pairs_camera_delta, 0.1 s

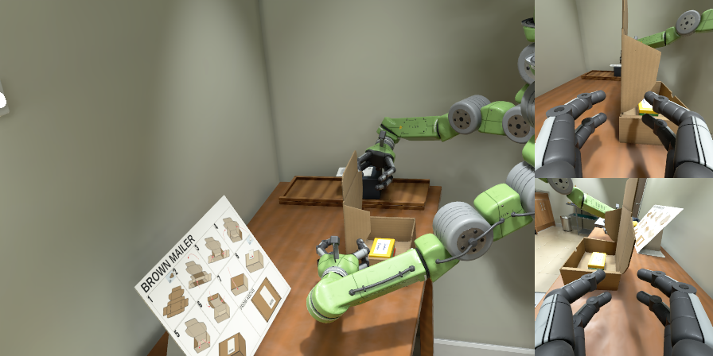R 306 6 1788, -39 65 -65, -92 -25 31, 43, tips 18 -33 146, 18 27 146, -18 26 146, -18 -27 146. L 191 176 1475, 25 -31 91, 96 0 -27, 53, tips 19 36 146, 18 -33 146, -18 -33 147, -18 36 147. Base. Camera 1638, -12 -92 -38

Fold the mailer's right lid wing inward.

R: position x=-20 y=-1 z=+3 rotation rx=-4.3 ry=+5.6 rz=+0.8 grip=+1 thumb thumb_x=+0 thumb_y=+2 thumb_z=+0 index index_x=+0 index_y=+4 index_z=+1 middle middle_x=+0 middle_y=+5 middle_z=+1 ring ring_x=+0 ring_y=-4 ring_z=+1 | L: position x=+16 y=-8 z=-13 rotation rx=-5.0 ry=+2.2 rz=+2.8 grip=-3 thumb thumb_x=+0 thumb_y=-2 thumb_z=+1 index index_x=+0 index_y=+0 index_z=+0 middle middle_x=+0 middle_y=+0 middle_z=+0 ring ring_x=+0 ring_y=-3 ring_z=+1 | base forward=+0 left=+0 turn_left=+0.0
